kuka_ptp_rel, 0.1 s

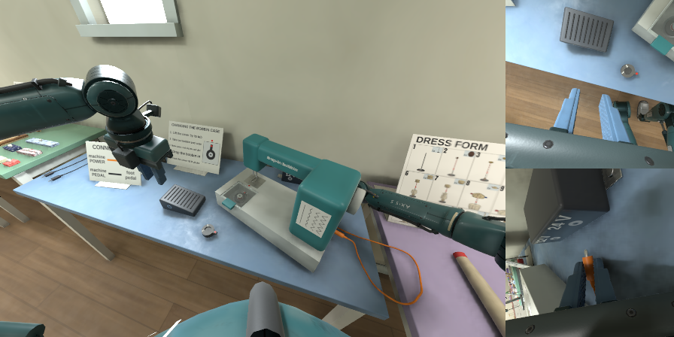R joints 64 47 -89 75 -67 20 27, 616 -194 22, 55 58 -61, -17 -63 -76, 12. L joints 111 59 -95 118 94 -97 44, 418 262 258, 16 12 -98, -24 -96 -16, 28. Torso joints 309. Base. Head 3 38. Camera 115 4 529, 79 4 -61, 5 -100 0

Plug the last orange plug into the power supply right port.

R: PTP_REL {A1 -0.03, A2 -0.19, A3 0.53, A4 -0.64, A5 0.43, A6 0.62, A7 -0.62}
R: GRIP(0.0)
